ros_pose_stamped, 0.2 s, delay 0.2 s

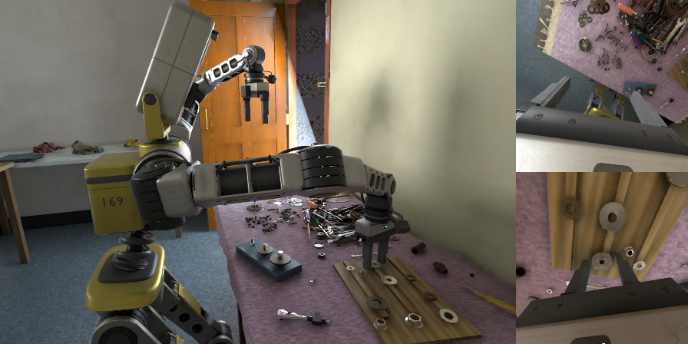R 555 -154 27, 0 0 -100, -94 -34 0, 46. L 340 271 373, 0 0 -100, 31 -95 0, 110. Base. Camera 119 -818 472, 19 95 -25, 98 -21 -4
right_pose: {position: {x: 0.5545, y: -0.1543, z: 0.0274}, orientation: {x: 0.820, y: -0.573, z: -0.001, w: 0.002}}
right_gripper: {position: 0.0461}
left_pose: {position: {x: 0.3397, y: 0.2709, z: 0.3727}, orientation: {x: -0.988, y: -0.156, z: 0.002, w: 0.001}}
left_gripper: {position: 0.1100}
base: {forward: 0.0000, left: 0.0000, turn_left: 0.000}

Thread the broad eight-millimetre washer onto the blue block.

right_pose: {position: {x: 0.5545, y: -0.1543, z: 0.0265}, orientation: {x: 0.820, y: -0.573, z: -0.001, w: 0.002}}
right_gripper: {position: 0.0061}
left_pose: {position: {x: 0.3397, y: 0.2708, z: 0.3727}, orientation: {x: -0.988, y: -0.156, z: 0.002, w: 0.001}}
base: {forward: -0.0002, left: 0.0000, turn_left: 0.000}
